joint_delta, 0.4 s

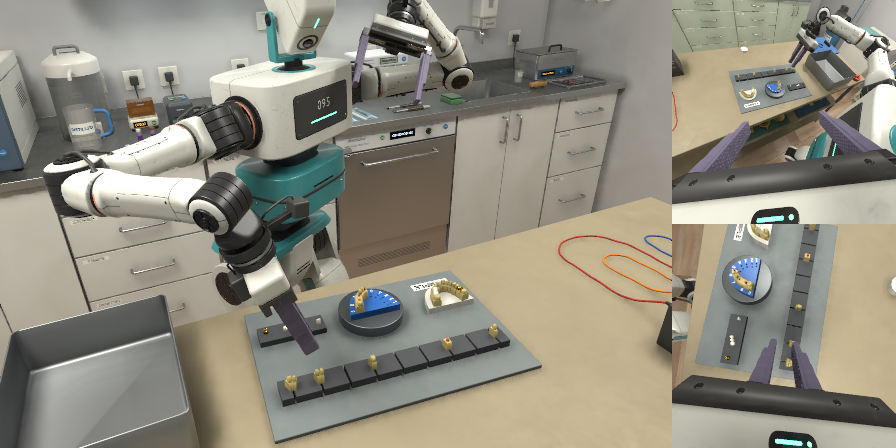R joints 118 88 -112 95 -73 82 -47, 428 -459 96, 20 29 -93, 81 -59 -1, 28. L joints 90 44 -29 132 -64 89 49, 280 57 347, 20 -71 -68, -79 -53 31, 128. Torso joints 355. Camera 812 -907 594, -51 72 -46, 83 56 -4

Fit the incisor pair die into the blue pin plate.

R473508495455493476455500
